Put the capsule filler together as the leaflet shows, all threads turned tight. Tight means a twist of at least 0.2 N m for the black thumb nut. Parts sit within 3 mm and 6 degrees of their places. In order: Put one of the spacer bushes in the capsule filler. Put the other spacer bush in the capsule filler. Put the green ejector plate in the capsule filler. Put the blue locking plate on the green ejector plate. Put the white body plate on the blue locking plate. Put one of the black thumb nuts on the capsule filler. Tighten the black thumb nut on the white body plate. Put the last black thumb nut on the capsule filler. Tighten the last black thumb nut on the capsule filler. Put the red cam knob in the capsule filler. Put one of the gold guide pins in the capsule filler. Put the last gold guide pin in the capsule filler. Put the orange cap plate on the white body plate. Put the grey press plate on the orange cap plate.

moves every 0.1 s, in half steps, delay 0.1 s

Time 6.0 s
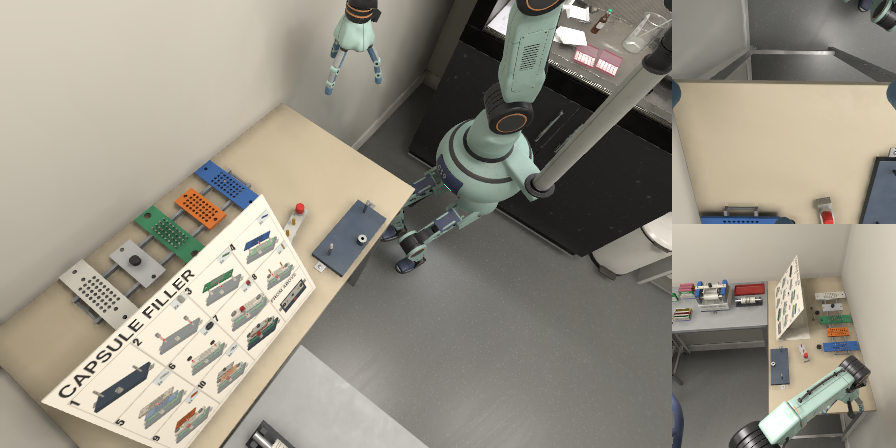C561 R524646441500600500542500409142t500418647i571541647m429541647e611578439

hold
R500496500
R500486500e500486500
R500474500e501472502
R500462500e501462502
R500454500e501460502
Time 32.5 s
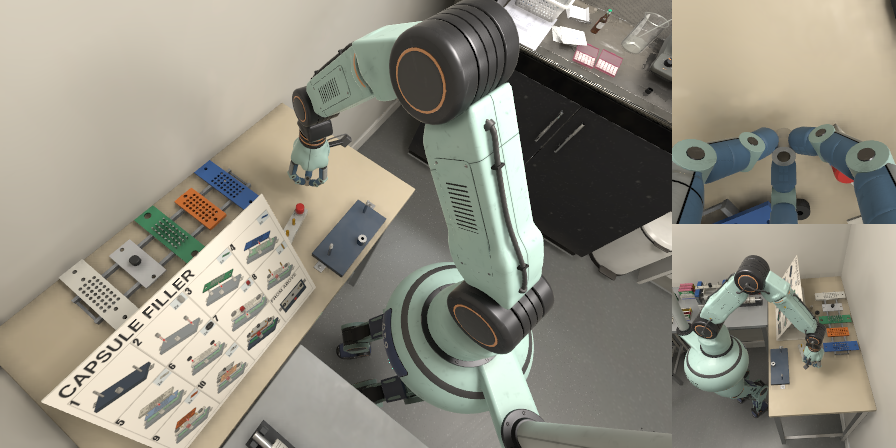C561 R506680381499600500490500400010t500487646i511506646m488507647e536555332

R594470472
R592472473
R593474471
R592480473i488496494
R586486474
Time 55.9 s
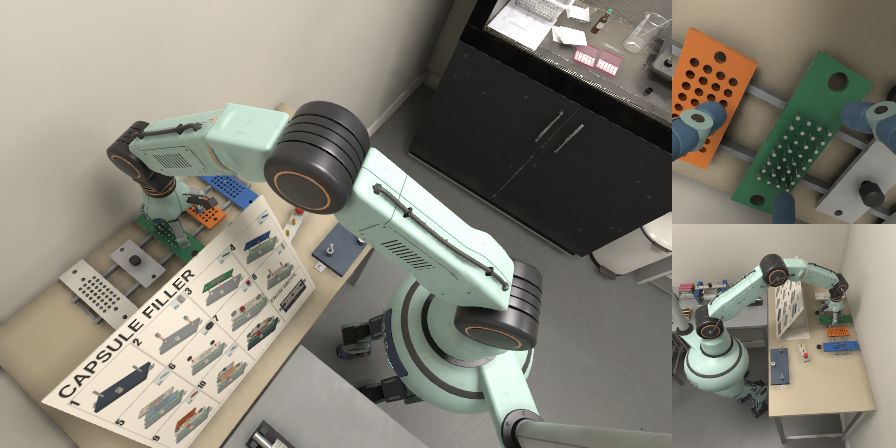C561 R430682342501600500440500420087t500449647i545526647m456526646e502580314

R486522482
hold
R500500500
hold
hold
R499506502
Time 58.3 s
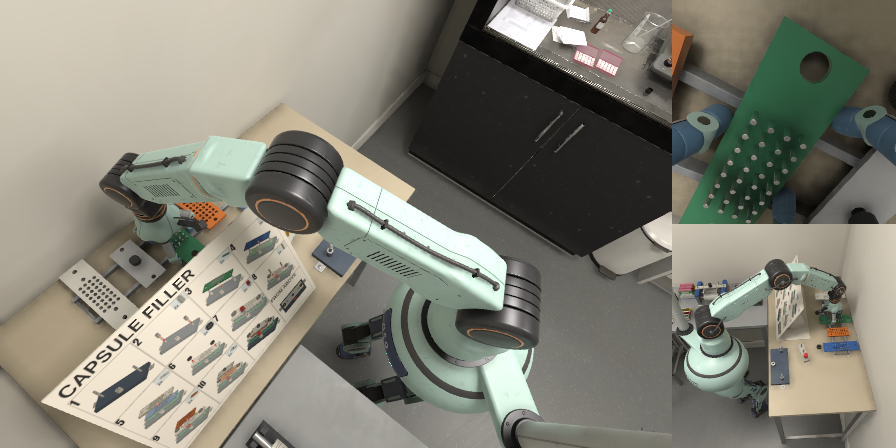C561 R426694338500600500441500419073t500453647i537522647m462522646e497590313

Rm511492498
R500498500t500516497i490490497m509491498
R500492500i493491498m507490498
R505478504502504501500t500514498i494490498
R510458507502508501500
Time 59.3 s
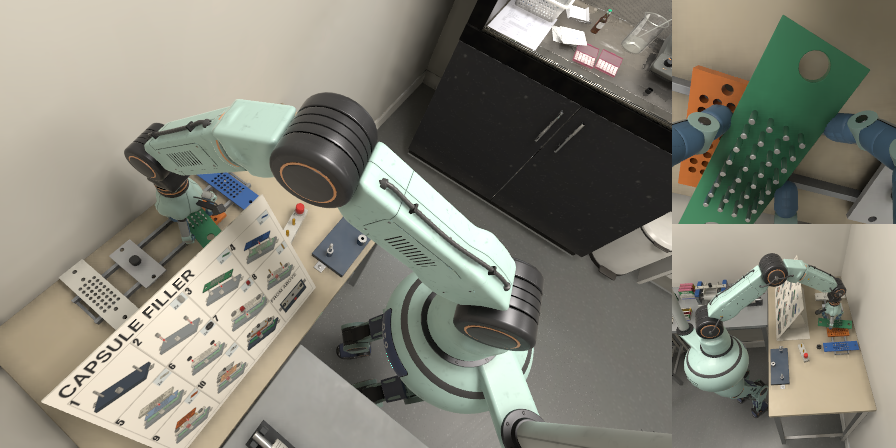C561 R439684349499600500424500435065t500453647i532520646m468521646e504577316

R586486568500546500500
R591486562501548498500i496490498m504489498
R597486554501550498500
R602484540501552498500
R607484526500552497500i497490498m503489498
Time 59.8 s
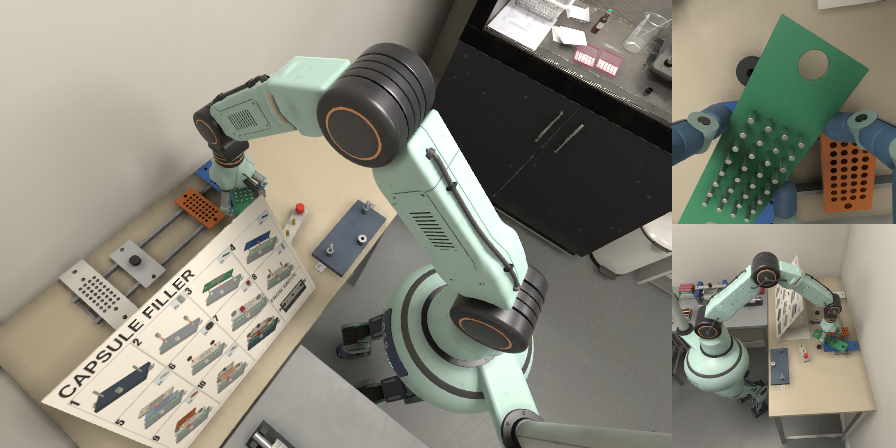C561 R464680365499600500403499476066t500453647i532519646m467520646e517565323

R609484510498550499500
R611484494500550500500
R608484477501550498500
R604486462500548497500
R602486455500546497500
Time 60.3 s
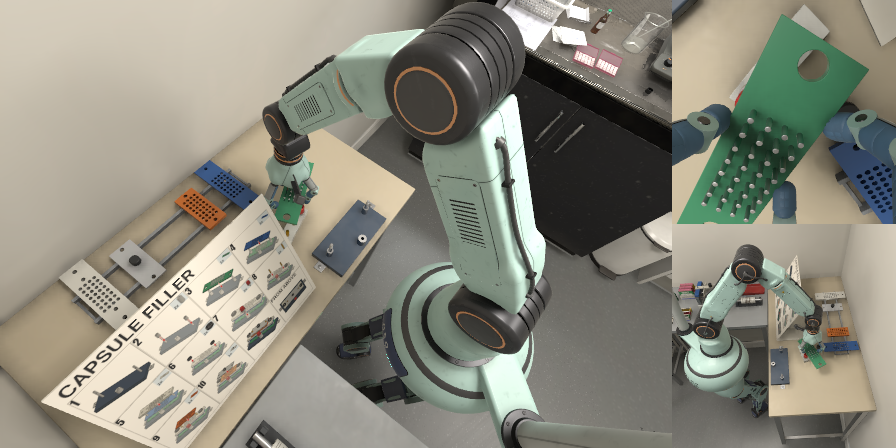C561 R494676364499600500403499523066t500453647i532519646m467519646e533552321

R600486452500544497500
R600488452498540499500
R595494451498532499500
R578508461500522497500
R550526475500510497500
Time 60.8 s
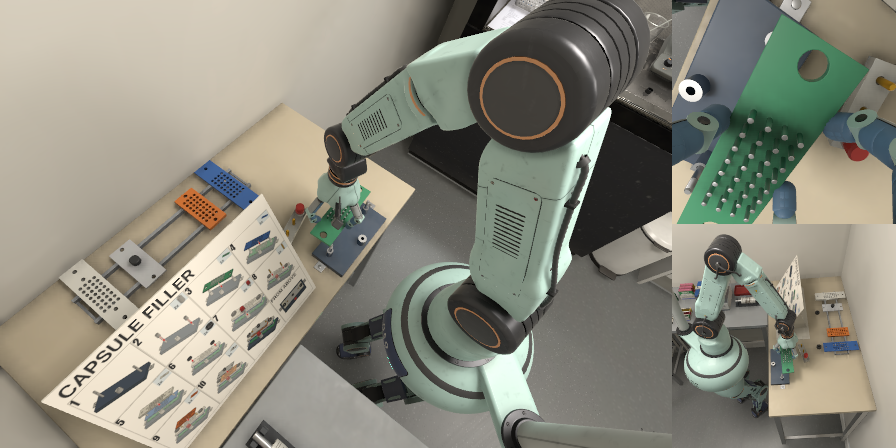C561 R521674351499600500417499556066t500453647i532519646m467519646e548541311

R523528489
R507516498
hold
hold
hold
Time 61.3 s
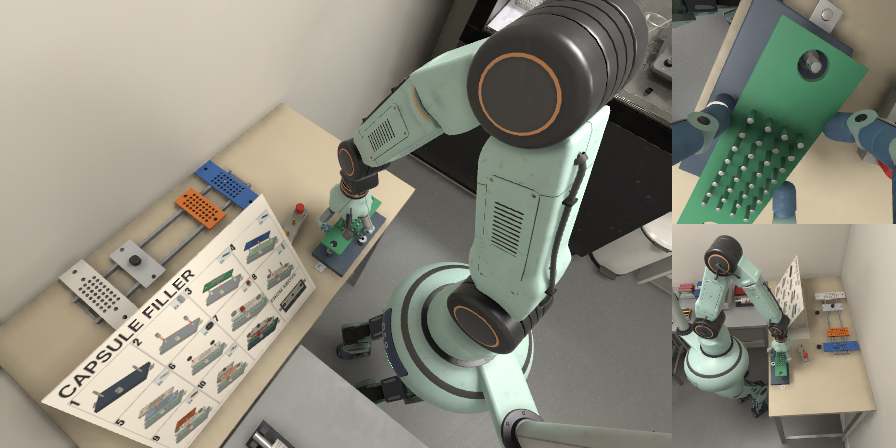C561 R525679349500600500419500558066t500453647i532519646m467519646e548541312

R496508502501502498500
R495518504
R498526503501500498500
R499532502
R500530500
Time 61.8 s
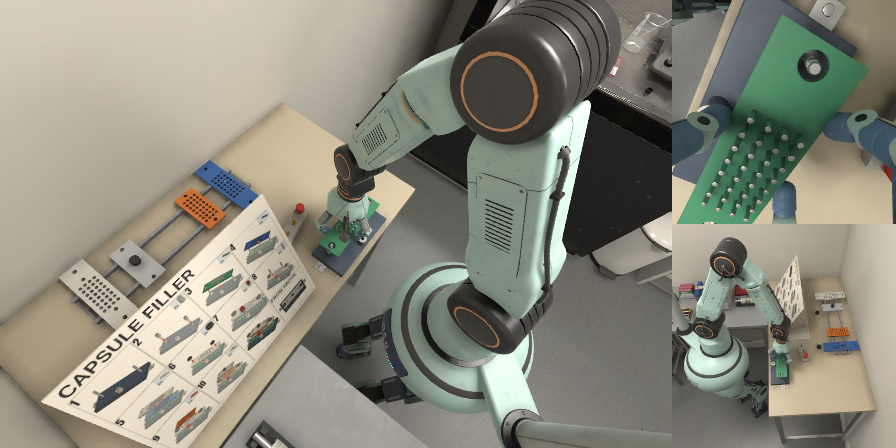C561 R525683349501600500419500559066t500453647i532519646m467519646e546543315

R500522500
R501510498
hold
hold
R500500500
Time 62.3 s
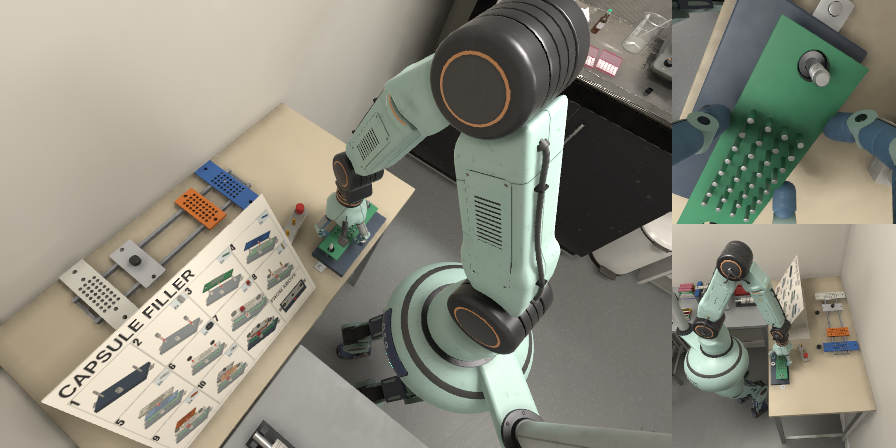C561 R525687349501600501419500559066t500453647i532519646m467519646e542545319

hold
R499504502
R499506502
R499506502
R499504502
R500502503
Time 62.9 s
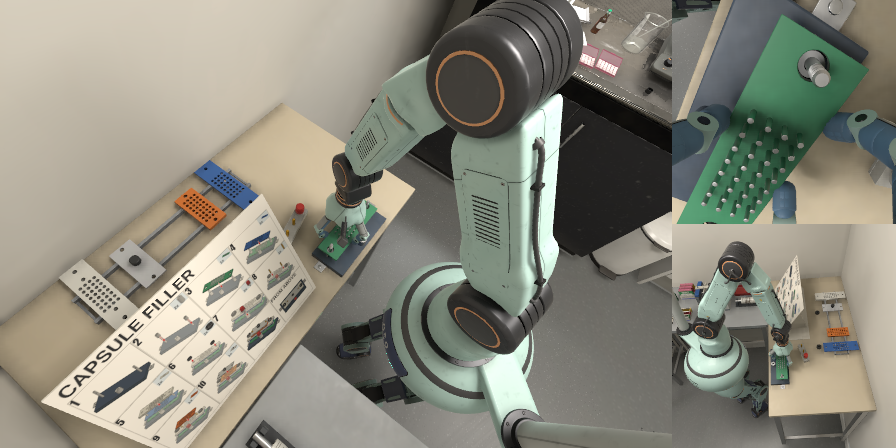C561 R524688350501600500419500559066t500453647i532519646m467519646e542546319

R502502501
R504502498
R502502497
R498500496
R497500498
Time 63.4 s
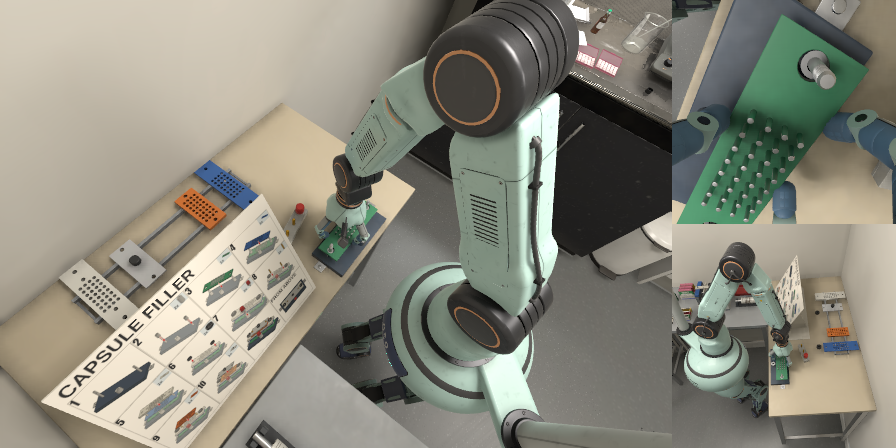C561 R525689350501600501419500559066t500453647i532519646m467519646e541547320

R496502502
R498502503498502499500
R500504503
R503506500
R503508500
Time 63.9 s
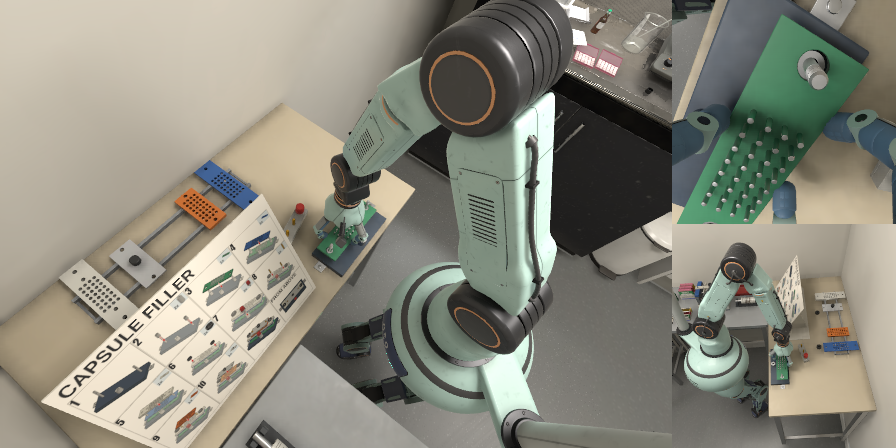C561 R524690350501600500420501559066t500453647i532519646m467519646e540547321

R501508498
R500508500
R501508498
R500508500
R500508500
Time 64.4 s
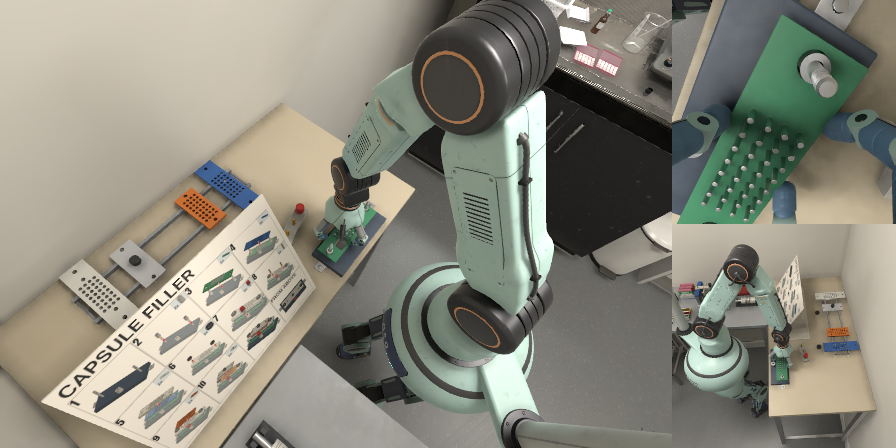C561 R525692350501600500420501559066t500453647i532519646m467519646e539549322

hold
hold
hold
Rt500508499i499495500m502495500
R500498500t500501500i499500500m501500500
R500496500t500498500i502501500m498501500
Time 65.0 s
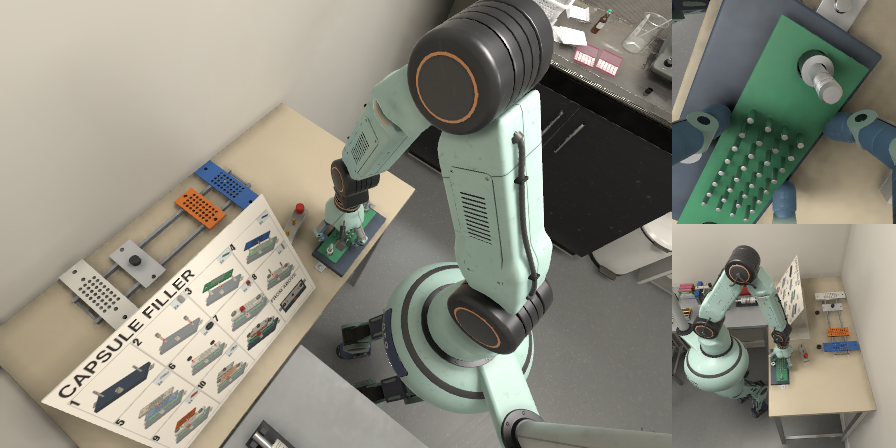C561 R525693350501600500420501559066t500452647i532519646m467520646e538549323

R500492500t500496500i504502500m496502500
R500476500t500493500i512506500m489505500
R497458500500496500500t500495499i512506500m490505500
R484440505500482500500t500500499i508504500
R463430513500466500500t500503500
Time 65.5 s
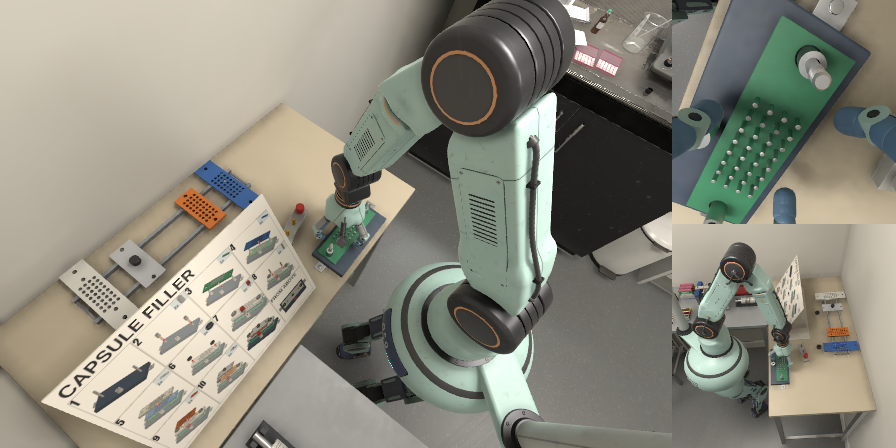C561 R524688350501600500419501558084t500445647i541525646m459524646e542546319

R436448523500452500500
R415472532500444500500
R401492537498438499500
R398504537500434500500
R398510537499430502500
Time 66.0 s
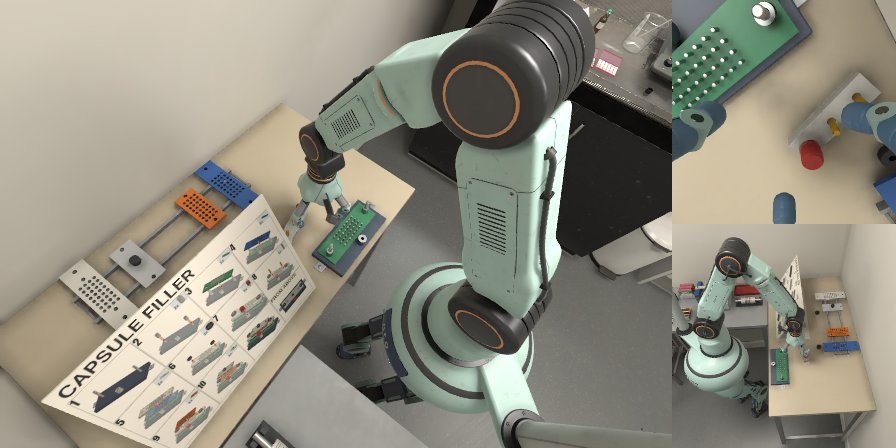C561 R506676356502600500401502517087t500448647i544526646m456526646e540545316

R400510536499430502500
R398510537500432503500
R401510537500434503500
R401510537499436502500
R401512537499438502500
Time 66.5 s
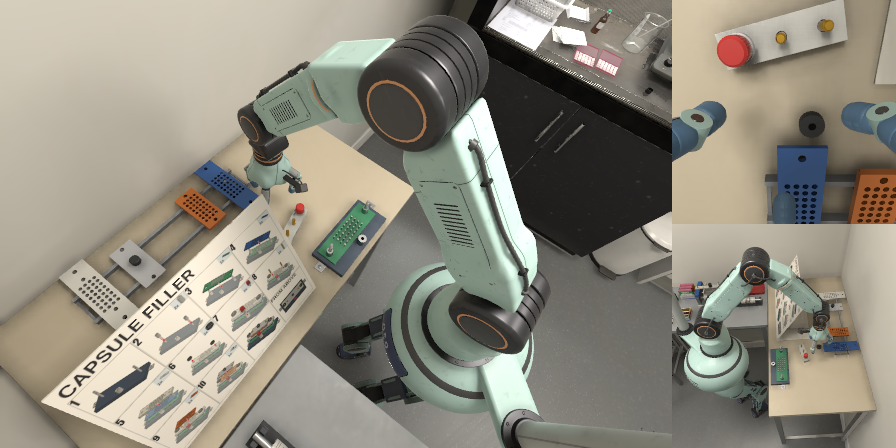C561 R479679366501600500411501454087t500448647i544526646m456526646e526558323

R404518534500446503500
R413524531500454503500
R439532522500474503500
R463536513
R484522505
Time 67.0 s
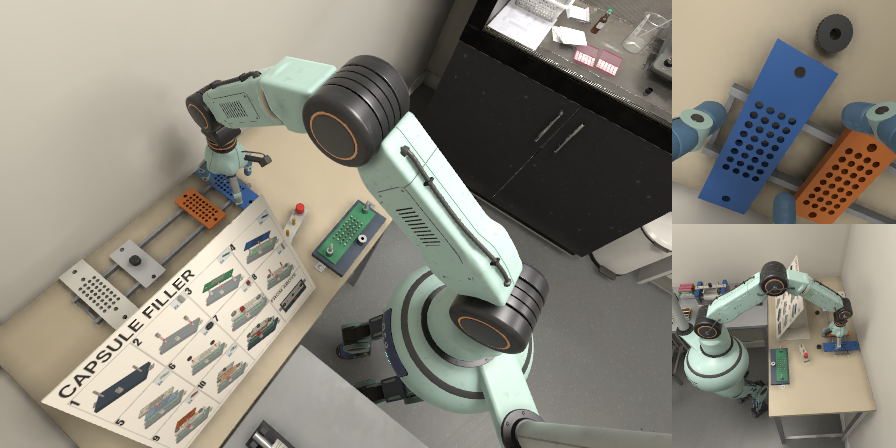C561 R455684375501600499441500420087t500448647i544526646m456526646e513575330

R496506502502500501500
hold
hold
R502516501
R502532501
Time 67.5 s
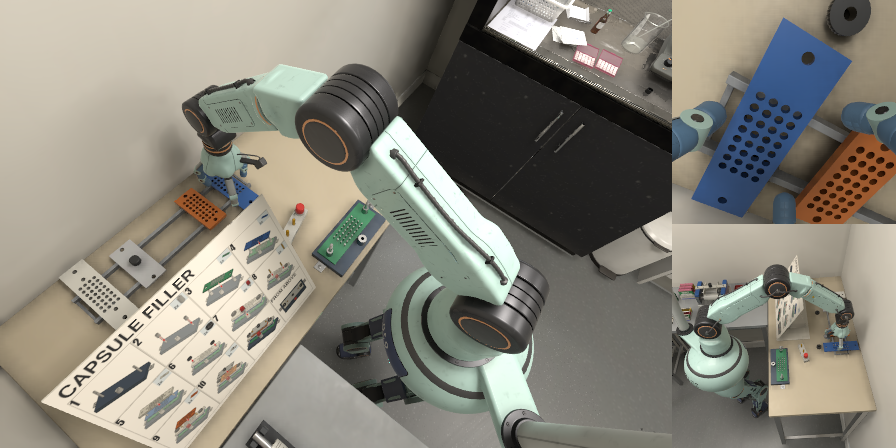C561 R453687376500600500441500419087t500448647i544526646m456526646e511578331

R502536501
R500532500
R500520500
hold
R500500500
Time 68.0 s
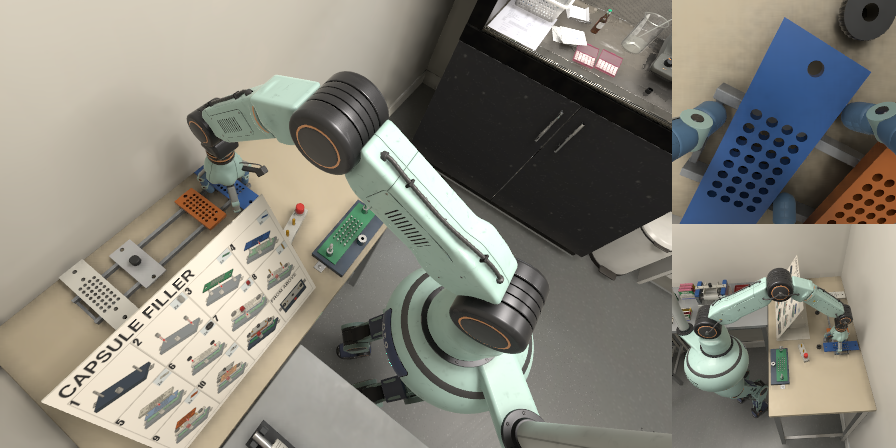C561 R454695376500600500441500419087t500448647i544526646m456526646e509582333

hold
Rt500506500i495497501m505497501
Rt500511500
Rt500505500
Rt500500499i496497500m504497500
Rt500499500i500499500m504497500
Rm504497500
